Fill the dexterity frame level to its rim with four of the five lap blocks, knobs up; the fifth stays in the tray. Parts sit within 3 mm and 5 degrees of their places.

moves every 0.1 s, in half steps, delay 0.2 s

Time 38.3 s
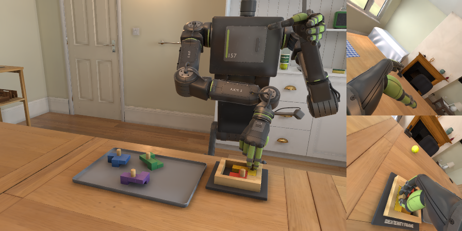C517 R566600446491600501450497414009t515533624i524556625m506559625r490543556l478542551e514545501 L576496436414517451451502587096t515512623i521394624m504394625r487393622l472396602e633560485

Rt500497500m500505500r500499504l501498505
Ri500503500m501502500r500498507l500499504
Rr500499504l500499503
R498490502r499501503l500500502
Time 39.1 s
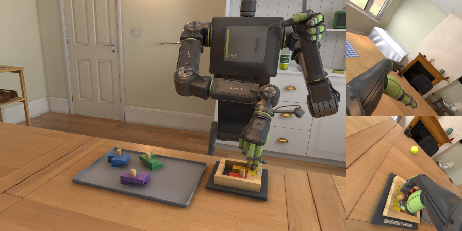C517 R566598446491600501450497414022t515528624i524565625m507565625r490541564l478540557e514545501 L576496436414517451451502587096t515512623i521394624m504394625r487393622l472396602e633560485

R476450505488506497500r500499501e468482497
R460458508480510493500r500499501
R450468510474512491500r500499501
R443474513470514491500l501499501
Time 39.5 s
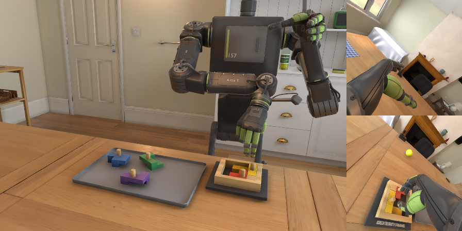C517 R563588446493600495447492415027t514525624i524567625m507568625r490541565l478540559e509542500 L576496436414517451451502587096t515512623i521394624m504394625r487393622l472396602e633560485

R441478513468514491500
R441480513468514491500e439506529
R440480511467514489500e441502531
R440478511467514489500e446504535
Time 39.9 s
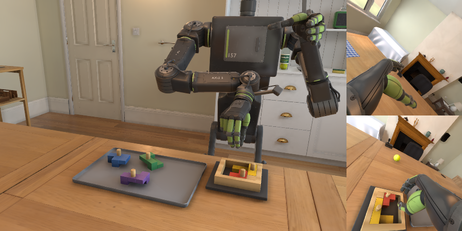C517 R550583447498596473438477425027t514525624i524568625m507568625r490540566l479539560e497543505 L576496436414517451451502587096t515512623i521394624m504394625r487393622l472396602e633560485

R439480513468514491500e450506536
R433484515474516493500e452504536
R427488517482518495500e454500536
R419492520490522496500e454496538
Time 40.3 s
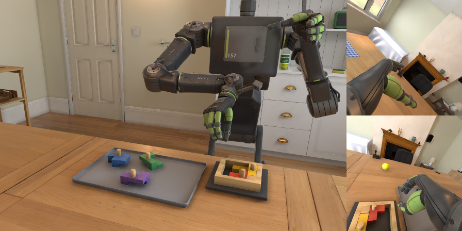C517 R537578449500587451429465439027t514525624i524568625m507568625r490540566l479539560e485544512 L576496436414517451451502587096t515512623i521394624m504394625r487393622l472396602e633560485

R411496524500524498500e454492538
R409500528508522500500e454488540
R411506532516522499500e456486540
R417512534522522497500e462484536
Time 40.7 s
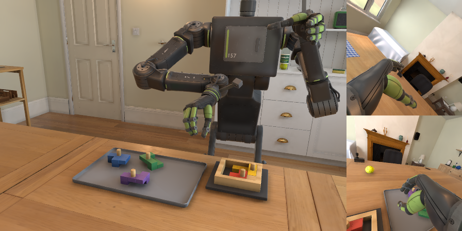C517 R519577453494585447419465453027t514525624i524568625m507568625r490540566l479539560e474543521 L576496436414517451451502587096t515512623i521394624m504394625r487393622l472396602e633560485

R423518534526520495500e466484534
R428522535530518493500e468486536
R430522537532518493500e472484533
R432524537532518493500e475484529
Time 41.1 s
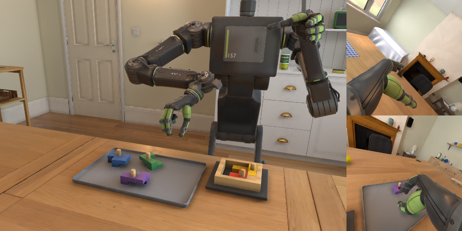C517 R501581461490592463412474460027t514525624i524568625m507568625r490540566l479539560e465540529 L576496436414517451451502587096t515512623i521394624m504394625r487393622l472396602e633560485

R432524535532518493500e477484527
R439522533528516493500e481486525
R447518528524514495500
R463512522518510497500
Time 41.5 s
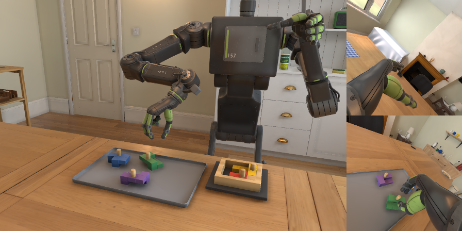C517 R486587469493599487406489468027t514525624i524568625m507568625r490540566l479539560e459537536 L576496436414517451451502587096t515512623i521394624m504394625r487393622l472396602e633560485

R477506515512506497500
R490502506
hold
hold
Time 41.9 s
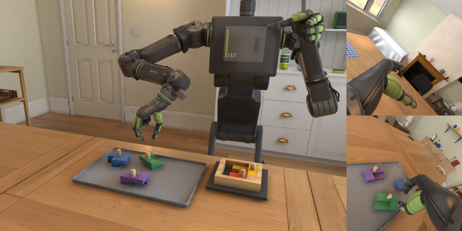C517 R479590474495600498404495473027t514525624i524568625m507568625r490540566l479539560e457535540 L576496436414517451451502587096t515512623i521394624m504394625r487393622l472396602e633560485

hold
R502496502500502500500
R502498500
R504508492
R505520484
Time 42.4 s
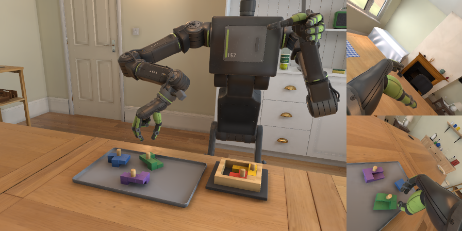C517 R479590474496600499404495474027t514525624i524568625m507568625r490540566l479539560e457535540 L576496436414517451451502587096t515512623i521394624m504394625r487393622l472396602e633560485

R507532476
R507540474
R505538482
R502532492
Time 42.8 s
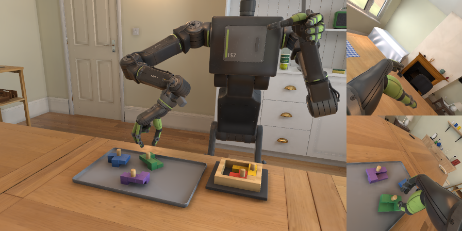C517 R479595469496600499403495474027t514525624i524568625m507568625r490540566l479539560e459537537 L576496436414517451451502587096t515512623i521394624m504394625r487393622l472396602e633560485

R502524500
R502514502
R502506502
hold
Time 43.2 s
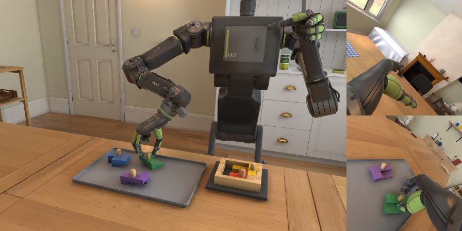C517 R480602468495600499404495474027t514525624i524568625m507568625r490540566l479539560e462540536 L576496436414517451451502587096t515512623i521394624m504394625r487393622l472396602e633559485

hold
Rt501505500i500496500m500495500
Rt501511500i500490500m500489500
Ri500490500
Rt500502500i500499500m500499500r500500499l500500499
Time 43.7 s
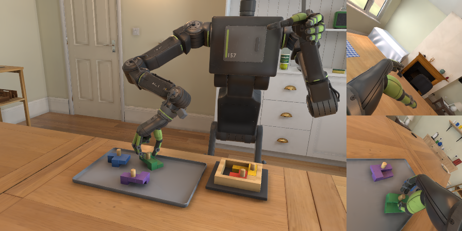C517 R480603468495600499404495474026t515526624i524567625m507567625r490540566l479539560e462541536 L576496436414517451451502587096t515512623i521394624m504394625r487393622l472396602e633560485

Ri500497500m499500500
Rt500502499i500499500m499497499
Rt500508498i499495499m500494498r500501498l500501498
Rt501512496i499495498m500493497r500500497l501500497
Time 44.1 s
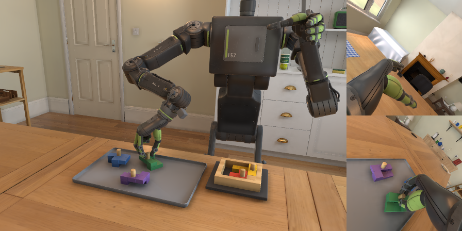C517 R480603468495600499404495474012t515533624i524560625m506561625r490540566l479539559e462541536 L576496436414517451451502587096t515512623i521394624m504394625r487393622l472396602e633560485

Rt501509497i499496498m500496498r500500497l501501497
Rm500495499r500500497
Rt500508498r500500497l500500498
Rm500495498r500500497l500500498
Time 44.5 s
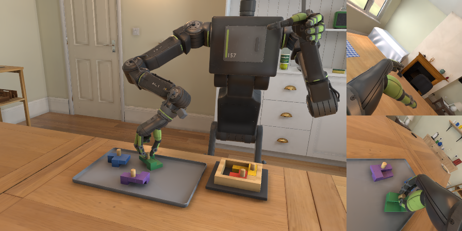C517 R480603468495600499404495474007t516535623i524558625m506558624r490540563l479539556e462541536 L576496436414517451451502587096t515512623i521394624m504394625r487393622l472396602e633560485

Rr500500497l500500498
hold
Rr500501498l500501498
R502496500
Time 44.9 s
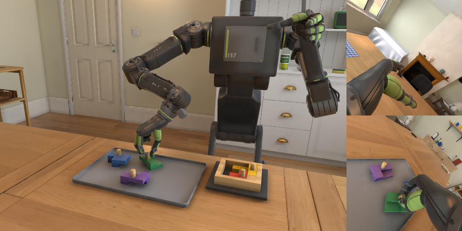C517 R480603468495600499404495474007t516535624i524557624m507557625r490540559l479540554e462541536 L576496436414517451451502587096t515512623i521394624m504394625r487393622l472396602e633560485

R504496500
Rt500510497r499501498l500501499
hold
Rm499495498
Rr500502499
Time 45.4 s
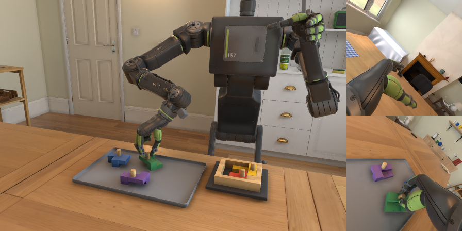C517 R480603467495600499404495474007t516535624i524557624m507557625r490541557l478541552e462541535 L576496436414517451451502587096t515512623i521394624m504394625r487393622l472396602e633560485

R502492502
R502482502e496488494
R500466502
R500448502
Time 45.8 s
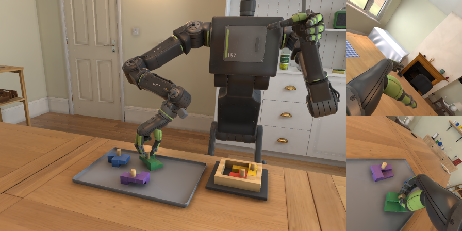C517 R480602467495600499404495474007t515536624i523558624m506557625r490543556l478542551e462541535 L576496436414517451451502587096t515512623i521394624m504394625r487393622l472396602e633560485

R502438502500498500500
R506438500500494500500
R510450498500486502500
R516464495500476502500
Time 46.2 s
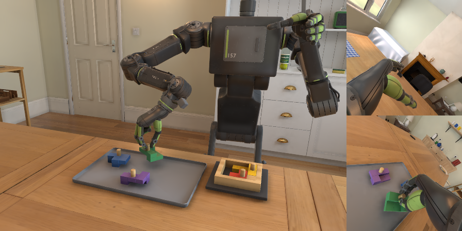C517 R480593467496600498404495474007t515536624i523558624m506557625r490543556l478542551e460537535 L576496436414517451451502587096t515512623i521394624m504394625r487393622l472396602e633560485

R522480493500470500500t500510497i499496499m500494497
R526488493500464500500
R526492493500462500500
R526494493500462500500e490486508
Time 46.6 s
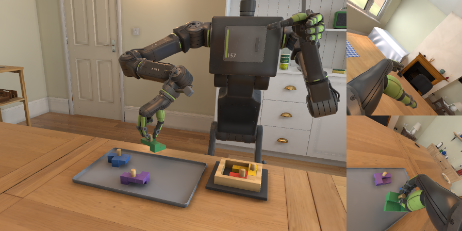C517 R483585466495600498409495459007t515536624i523558624m506557625r490543556l478542551e458534536 L576496436414517451451502587096t515512623i521394624m504394625r487393622l472396602e633560485

R528494491500462500500e490484506
R528494491500462498500
R526494493500462498500
R526494493500462500500
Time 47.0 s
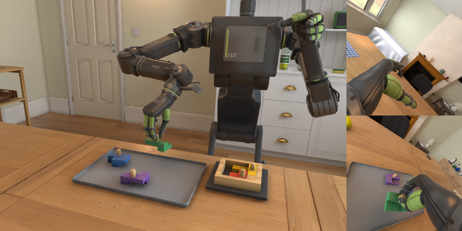C517 R488584464496600497424495435007t515536624i523558625m506557625r490543556l478542551e456531537 L576496436414517451451502587096t515512623i521394624m504394625r487393622l472396602e633560485

R526494491498462500500
R528494491498462500500
R528492493500462500500
R528492493500462500500
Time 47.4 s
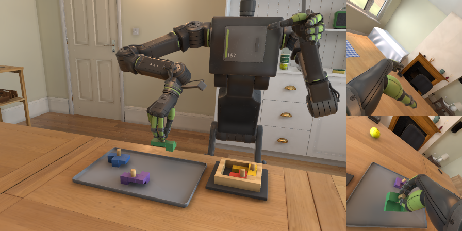C517 R494584462497600496446495416007t515536624i523558625m506557625r490543556l478542551e455529540 L576496436414517451451502587096t515512623i521394624m504394625r487393622l472396602e633560485

R526494493500462500500
R526494491500462498500
R526494493500462498500e496486500
R526494495500462500500e496484498
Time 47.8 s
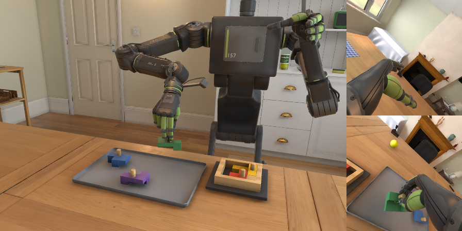C517 R499583460498600495472495404007t515536624i523558625m506557625r490543556l478542551e454528541 L576496436414517451451502587096t515512623i521394624m504394625r487393622l472396602e633560485

R528496495498462500500e498488496
R528498495498462500500
R528496497500462500500
R530496497500462498500
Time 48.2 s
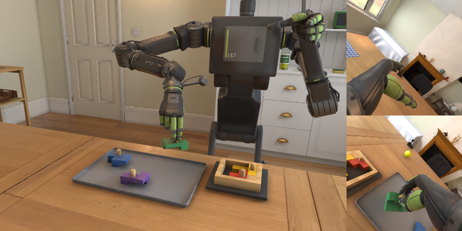C517 R505582458500600495500495400007t515536624i523558625m506557625r490543556l478542551e453525541 L576496436414517451451502587096t515512623i521394624m504394625r487393622l472396602e633560485

R530496497500464498500
R528498499500464500500
R528498499500462500500
R528496497500462500500
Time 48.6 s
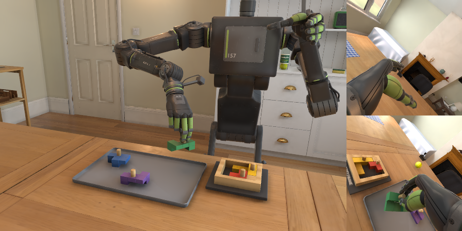C517 R511582457502600495528495404007t515536624i523558625m506557625r490543556l478542551e453523539 L576496436414517451451502587096t515512623i521394624m504394625r487393622l472396602e633560485

R528498497500462500500
R530498497500462500500
R530498497500462500500
R530496499498462500500
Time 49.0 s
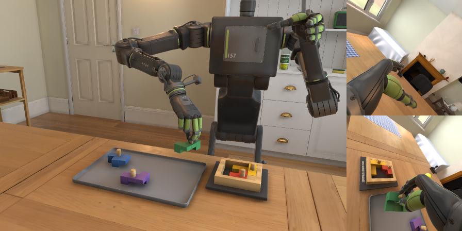C517 R516582456503600496554495416007t515536624i523558625m506557625r490543556l478542551e454522535 L576496436414517451451502587096t515512623i521394624m504394625r487393622l472396602e633560485

R528496499498462500500
R528498497500460500500
R528498497500460500500
R528498499500462500500
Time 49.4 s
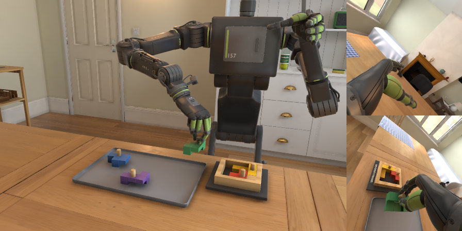C517 R523582455504600497575495434007t515536624i523558625m506557625r490543556l478542551e457522530 L576496436414517451451502587096t515512623i521394624m504394625r487393622l472396602e633560485

R528498499500462500500
R528498499498462500500e526506467
R528498501496462500500t499510496i500497499
R528500503496462500500
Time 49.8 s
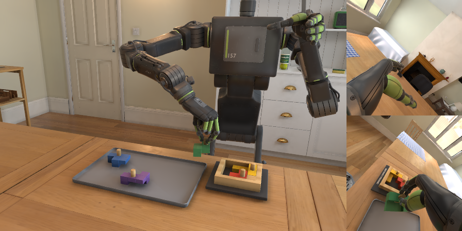C517 R528582454505600498591495458007t515536624i523558625m506557625r490543556l478542551e462524524 L576496436414517451451502587096t515512623i521394624m504394625r487393622l472396602e633560485

R526500505496462500500
R526500503496462500500
R526500503496462500500
R528500505496462500500
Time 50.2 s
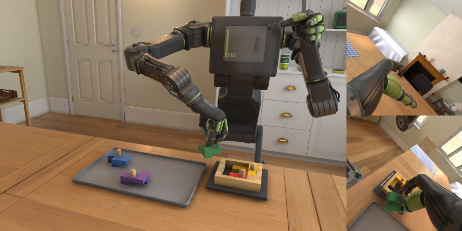C517 R534583454506600497599494486007t515536623i524557625m506557625r490543556l478542551e467526518 L576496436414517451451502587096t515512623i521394624m504394625r487393622l472396602e633560485

R526498505496464500500
R526500503496464502500
R526500503496462502500e538496466
R526498503496462500500e539494468
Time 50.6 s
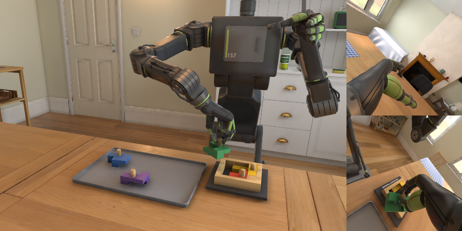C517 R540583454507600496599494514007t515536623i524557625m506557625r490543556l478542551e474528512 L576496436414517451451502587096t515512623i521394624m504394625r487393622l472396602e633559485

R526498503496462500500
R526500505496462500500
R526500505496462500500
R524500503496462500500
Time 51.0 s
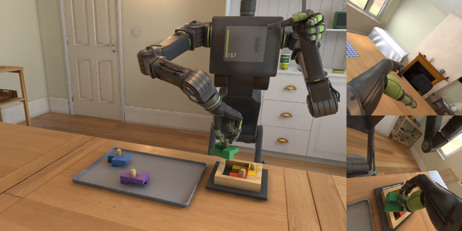C517 R545583455508600495591495541007t515536623i524557625m506557625r490543556l478542551e482527506 L576496436414517451451502587096t515512623i521394624m504394625r487393622l472396602e633559485

R524500503496464500500
R524500503496468500500
R518498503498474500500
R512498503498482500500
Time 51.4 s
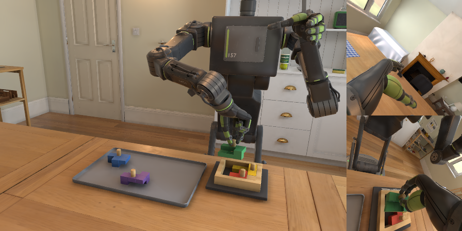C517 R551584455510599495576496565007t515536623i524557625m506557625r490543556l478542551e491528500 L576496436414517451451502587096t515512623i521394624m504394625r487393622l472396602e633559485

R506498504498488500500
hold
hold
hold
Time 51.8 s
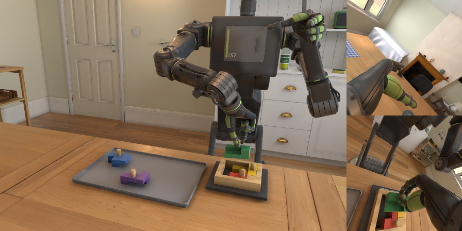C517 R554584455511599495565497576007t515536623i524557625m506557625r490543556l478542551e496527498 L576496436414517451451502587096t515512623i521394624m504394625r487393622l472396602e633559485

R500498502
R500506502500502500500
R502520504500504496500
R502530506e502514504
R500532504500502498500e506512502
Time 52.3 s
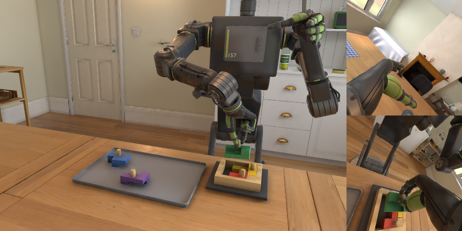C517 R554585455511599495565497576007t515536623i524557625m506557625r490543556l478542551e496528498 L576496436414517451451502587096t515512623i521394624m504394625r487393622l472396602e633559485

R500526502e510510500
R500522504
R500514506
R497504512
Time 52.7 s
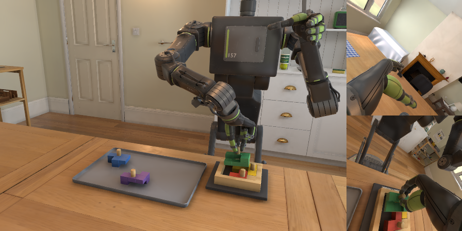C517 R554592455512599495566496575006t515536623i524557625m506557625r490543556l478542551e497531499 L576496436414517451451502587096t515512623i521394624m504394625r487393622l472396602e633559485

R496500510502500502500
R500500502508500506500
R504504496512500507500t500509498m500493497
R504504490512500505500
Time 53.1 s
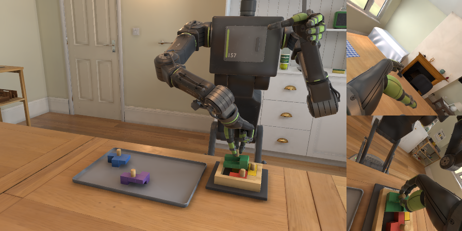C517 R554594457512599495566496575007t515536623i524557625m506557625r490543556l478542551e497532499 L576496436414517451451502587096t515512623i521394624m504394625r487393622l472396602e633559485

R502506492508500504500
R500506498
R498508502502500500500
R498510500504500498500
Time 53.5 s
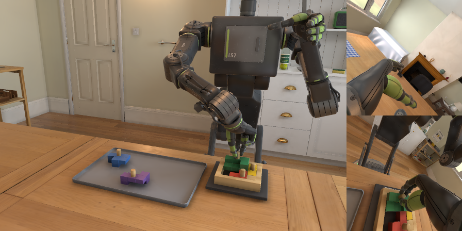C517 R554595455508600504566492574007t515536624i524557625m506557625r490543556l478542551e505532497 L576496436414517451451502587096t515512623i521394624m504394625r487393622l472396602e633559485

R500512498506500498500
R502512502506500498500t501510497
R502508504
R500504504
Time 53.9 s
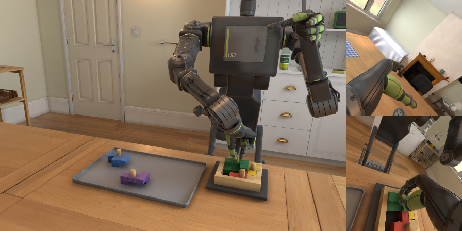C517 R554598455509599507566489574007t515536624i524557625m506558625r490543556l478542551e509533496 L576496436414517451451502587096t515512623i521394624m504394625r487393622l472396602e633559485

R500504504496500502500
R500506508490500504500
R500504508490500504500
R498502506494500502500
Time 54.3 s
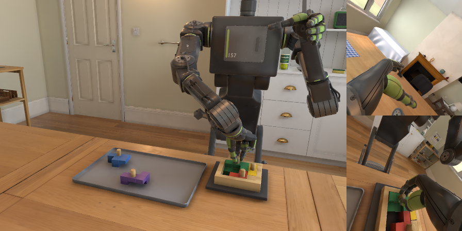C517 R555600455509599508566488574006t515536624i524558625m506558625r490543556l478542551e511534496 L576496436414517451451502587096t515512623i521394624m504394625r487393622l472396602e633559485

hold
hold
Rt500507497i499498499m500494497
Rt500502499i500499500m500498499
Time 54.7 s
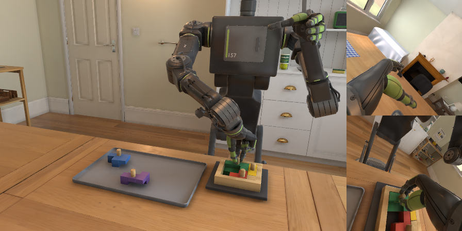C517 R555600456507600503567493574006t515536624i524558625m506558625r490543556l478542551e507534497 L576496436414517451451502587096t515512623i521394624m504394625r487393622l472396602e633559485

Rt500499500i500501500m500501500
Rt500497500i500503500m500503500
Rt500495500i500505500m500505500
Rt500494500i500507500m500507500r500498504l501498502
Rt500496501i500504501l501497503
Rm500502501r500498507l500498505
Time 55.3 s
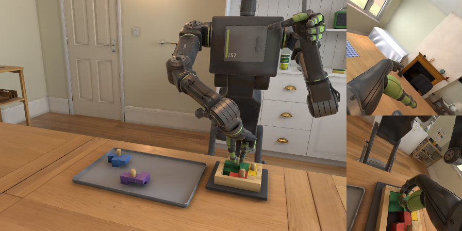C517 R555601456507600503567493574013t515533624i524561625m506561625r490543556l478542551e507534497 L576496436414517451451502587096t515512623i521394624m504394625r487393622l472396602e633560485

R500496502r500500504
R500488502m500499500r500500502l500500502
R500480502r500500502l501500502
R498466502
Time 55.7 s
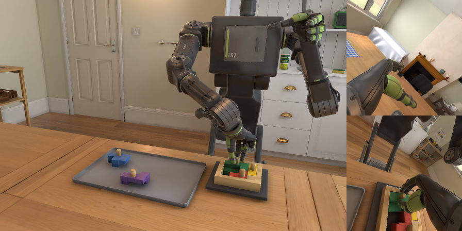C517 R555601456507600503566493574021t515529625i524565626m506565626r490541562l478539556e507534497 L576496436414517451451502587096t515512623i521394624m504394625r487393622l472396602e633559485

R496454502500502500500t500497500i500503500m500503500r500500502
R490450502496508498500r500500502l500500502e462476500
R482454503494514496500i500503500m500503500
R470466503492522494500r500499501
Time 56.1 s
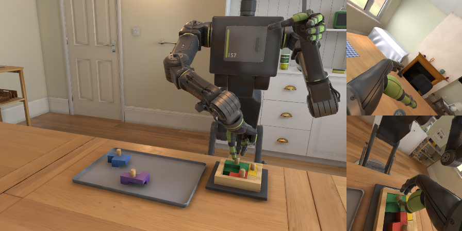C517 R555594456507600503567493574022t515528625i524565626m506565625r490541564l479539558e504532497 L576496436414517451451502587096t515512623i521394624m504394625r487393622l472396602e633559485

R464474502490528492500
R460482502488530493500
R458486502486532493500
R458486500486534493500
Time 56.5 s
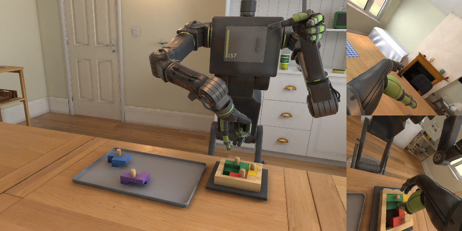C517 R549587455510599495577495563027t515526625i524568626m506568625r490540566l479539559e490529501 L576496436414517451451502587096t515512623i521394624m504394625r487393622l472396602e633560485

R458486500486534491500
R458486502486534491500e438496553
R458488502486534493500
R458488500486534493500
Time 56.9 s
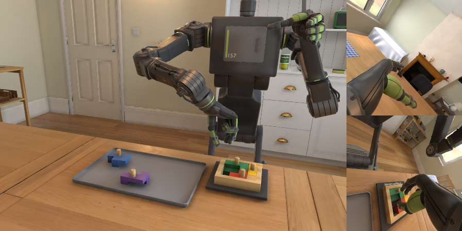C517 R540584454513598482590496543027t515526625i524568626m506568625r490540566l479539559e475529512 L576496436414517451451502587096t515512623i521394624m504394625r487393622l472396602e633560485

R460488500486534493500
R460486500486534493500
R460488502486532493500
R460488500486532493500
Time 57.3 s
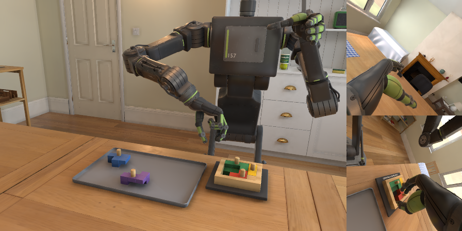C517 R531582453511594468598495519027t515526625i524568626m506568625r490540566l479539559e463528524 L576496436414517451451502587096t515512623i521394624m504394625r487393622l472396602e633560485

R460486500486534493500
R462486500486534493500
R462488500486534493500
R460490502488534491500e478486545
